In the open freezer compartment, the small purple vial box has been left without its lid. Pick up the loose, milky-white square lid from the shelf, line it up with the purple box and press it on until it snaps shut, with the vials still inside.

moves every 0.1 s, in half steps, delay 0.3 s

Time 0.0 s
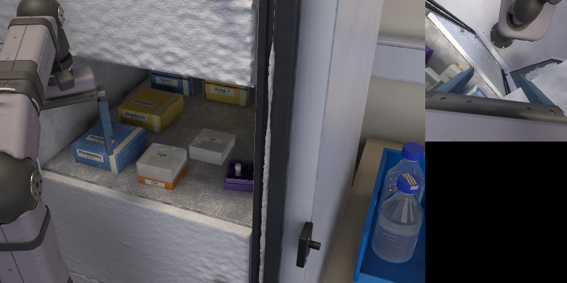C535 R429640436500600500407500464128e430600367

hold
R500504500
R500516500e500516500
R500532500e500534500
R500546500e501544498
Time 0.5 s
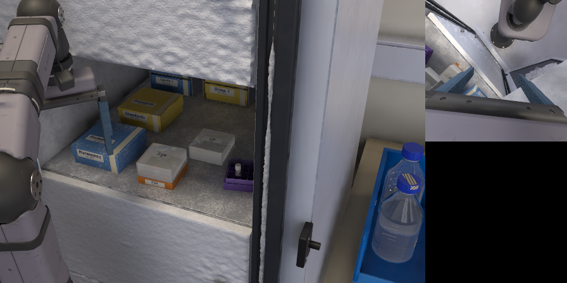C535 R429641436500600500407500464128e430600367

R500552500e500544496
R500548500e499542497
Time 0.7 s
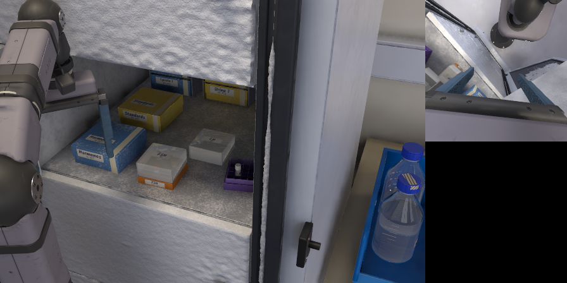C535 R429644436500600500407500464128e430604366

R500542500e500542500
R500540500e500542500
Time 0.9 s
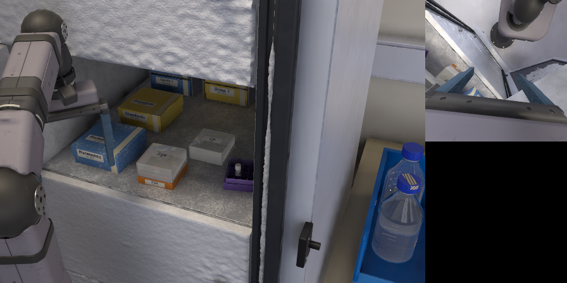C535 R429650436500600500407500464128e430608366

R500542500e500542500
R500542500e500542500
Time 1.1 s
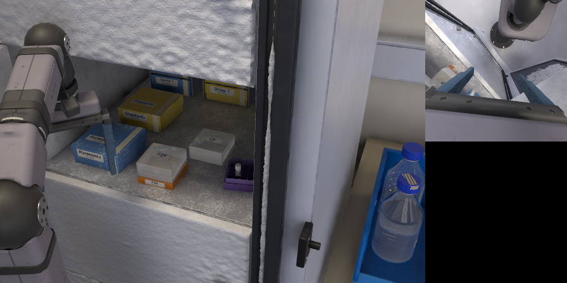C535 R429654436500600500407500464128e430613366

R500538500e500542500
R500530500e500540504
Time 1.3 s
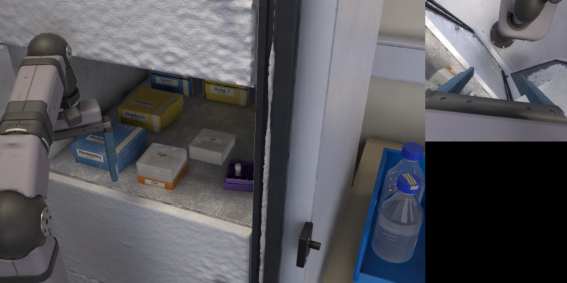C535 R429659436500600500407500464128e430617366

R500516500e500526504
hold
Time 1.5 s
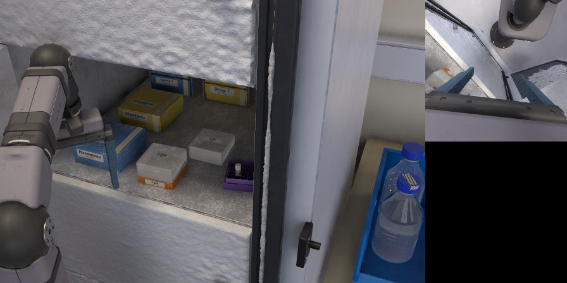C535 R429663436500600500407500464128e430622366

hold
hold
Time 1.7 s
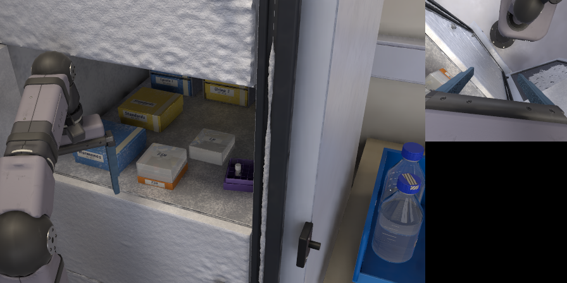C535 R429665436500600500407500464128e430625367

hold
R509502509504504495484
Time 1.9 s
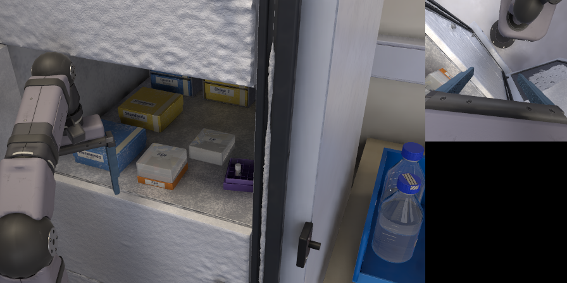C535 R429665436500600500407500464128e430625367

R523502522510508492500
R537502535517512488500
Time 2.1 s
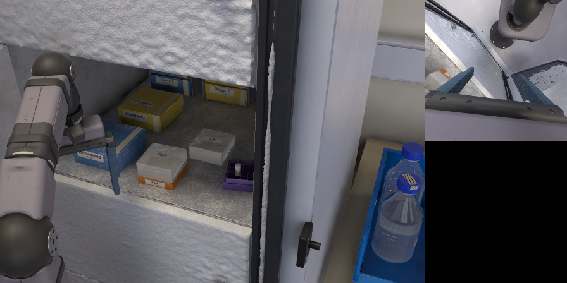C535 R429665436500600500407500464128e430625367

R547502546520516485500
R553502553524518482500
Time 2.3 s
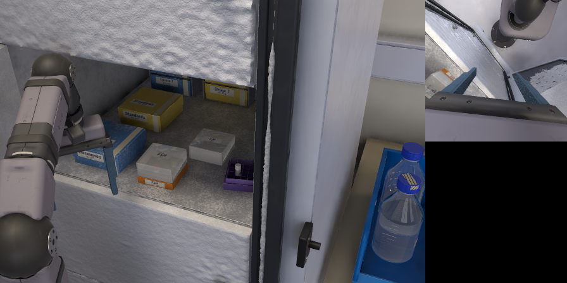C535 R431666438503600504406504467112e430625366

R556502555524520480500
R557500557526520481500
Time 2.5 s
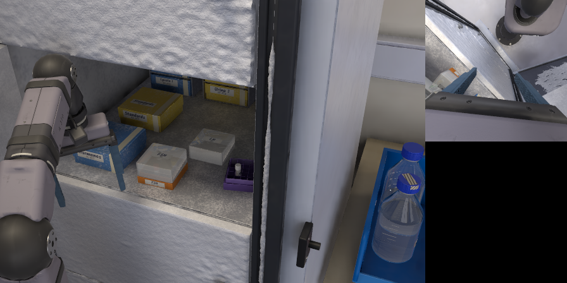C535 R436666443508599510404511473112e430625366

R555500558527520484500
R551498561531518486500
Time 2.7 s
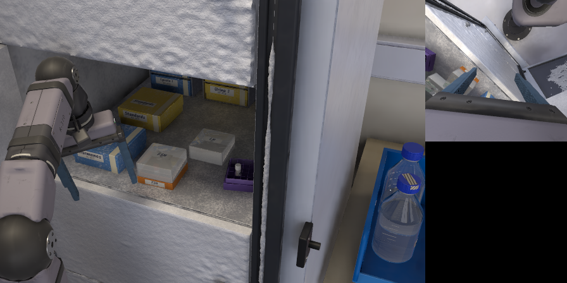C535 R442666449516597518404520481112e430625365

R548496562532518488500
R544494562533516491500
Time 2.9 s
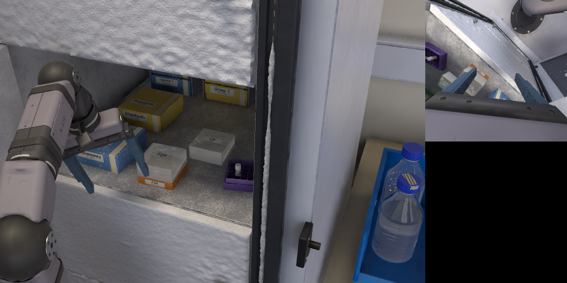C535 R448666455524594526404527491112e430625365

R540492565534516494500
R539488564536514499500
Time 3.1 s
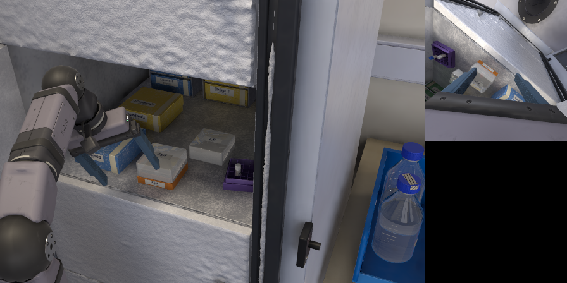C535 R453666462530589535405531500112e430625365

R535486562536512503500
R535484558537510506500
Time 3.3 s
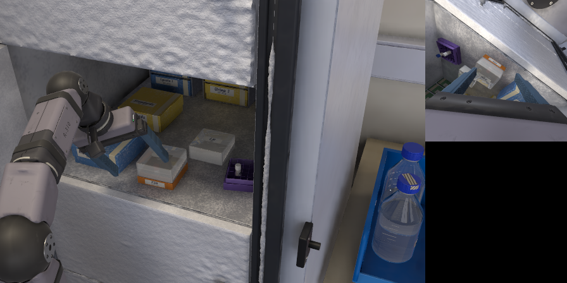C535 R457665469534584543406533510112e430625365

R534484555536508508500
R539482549534508512500
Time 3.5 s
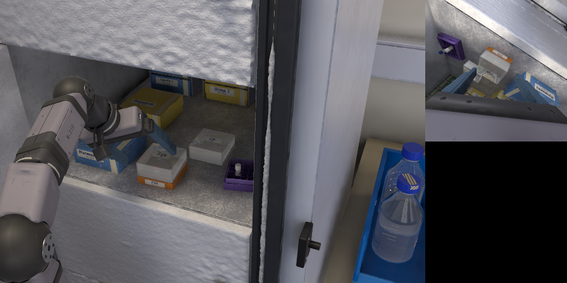C535 R461663475535578552406530519112e429625365

R550486545534508513500
R569496536528510515500
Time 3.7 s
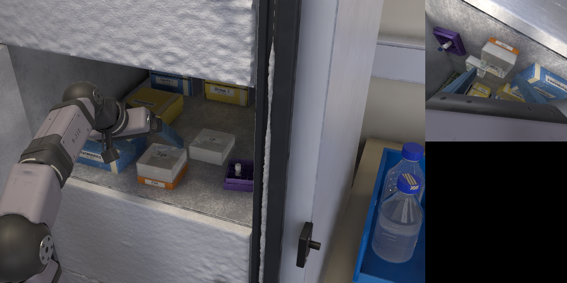C535 R465662481535572560406524525112e429625365

R587510527524510515500
R586520518516510514500
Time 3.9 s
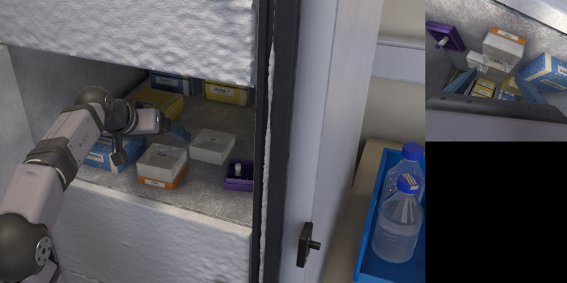C535 R470660486533566568406516531112e428625365

R574524508507508510500
R554522503501506507500
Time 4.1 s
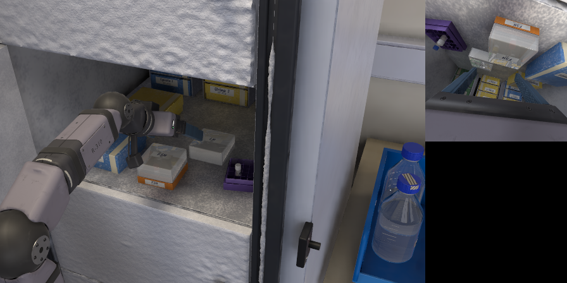C535 R479661489532562572407508535112e428625368

R538516500502504505500
R522510499
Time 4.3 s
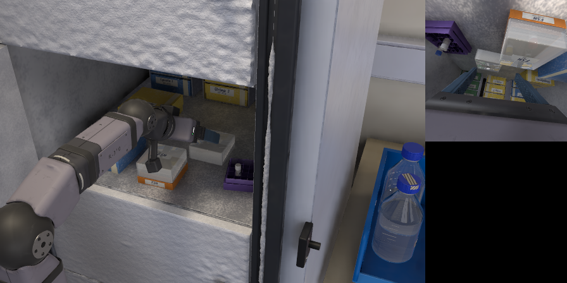C535 R487663490531561573407503538112e429625372

R512506499
hold
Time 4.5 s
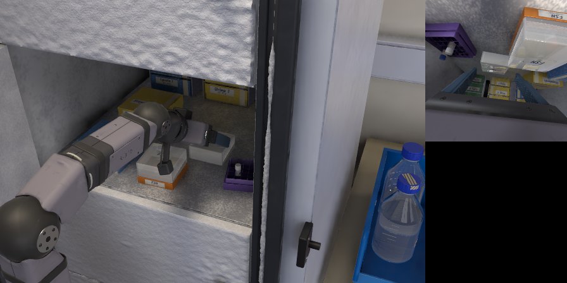C535 R491665491531561573408500539112e430625374

hold
hold
